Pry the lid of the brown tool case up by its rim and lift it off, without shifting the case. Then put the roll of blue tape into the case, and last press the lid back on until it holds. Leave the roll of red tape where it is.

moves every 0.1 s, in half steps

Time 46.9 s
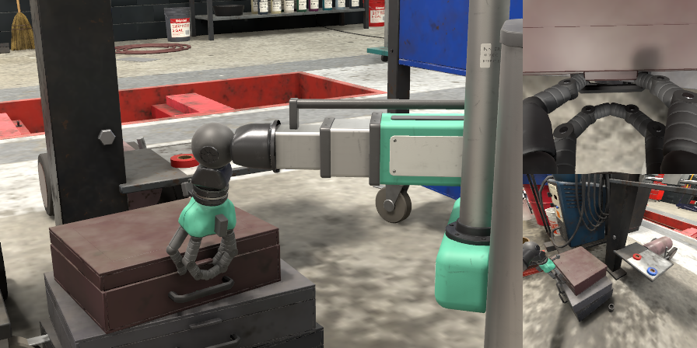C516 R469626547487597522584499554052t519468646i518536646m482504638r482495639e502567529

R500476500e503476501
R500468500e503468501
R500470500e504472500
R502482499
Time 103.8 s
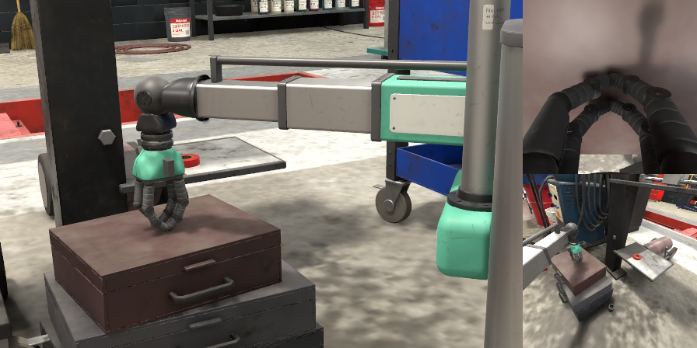C516 R448616582500600500584501555000t518495646i518505646m482505646r482495646e471555572

Rt500526483i500463473m500463473r500538473
Rt500538468i500450449m500449449r500551449
Rt500540465i500449444m500448444r500552444
Ri500449445
Rt501538467m500449445
R500492500t501536469i500450448m500451448r500550448e499490498
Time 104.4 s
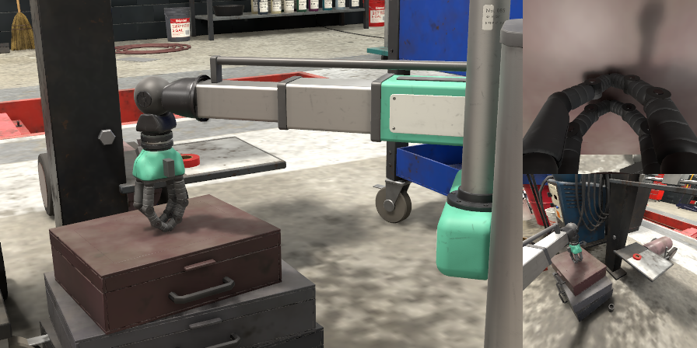C516 R448616582500600500584501555000t518497645i518505646m482504645r482496646e471555572

R500476500t500531475i500455458m500455458r500545458e500474500
R500460500t500526481i500460467m500461467r500540467e500462500
R500456500t500520486i500467476m500468475r500533475e500456500
R500462500t500514490i500475484m500476483r500525483e500462500
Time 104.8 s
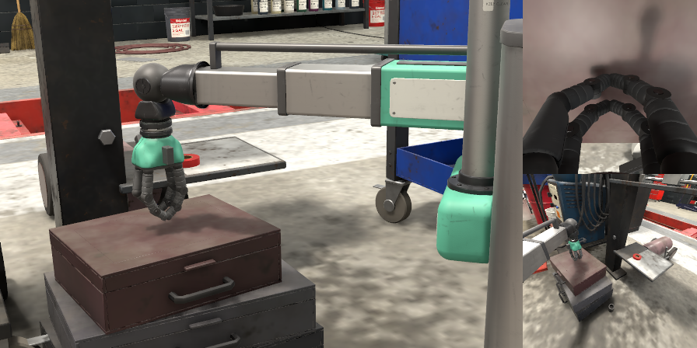C516 R448609582500600500584500555000t519495645i518504646m482505646r482495646e471548572

R500478500t500508494i500485491m500484490r500516490e500478500
Rt500501498i500495497m500494496r500505496
Rt500498500i500502500m500500499r500500499
Rr500500499
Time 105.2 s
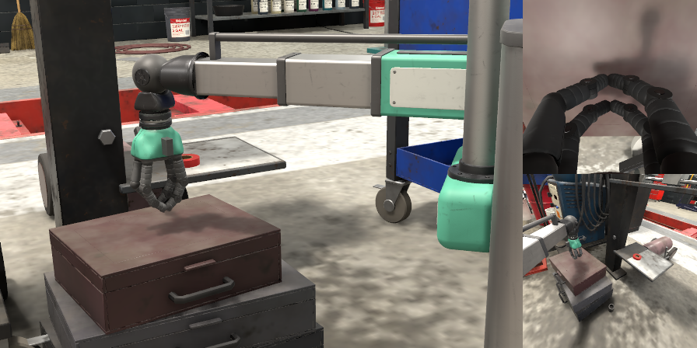C516 R448606582500600500584500555000t518492644i518506645m482507645r482493645e471545572

Rt500494502i500505503m500505502r500495502
Rt500495501i500504502m500505502
Rt500497501i500502501m500503501r500497501
Ri500499500m500500501r500500501
Ri500498500r500502500
Rt500496500i500497500m500498500r500498500
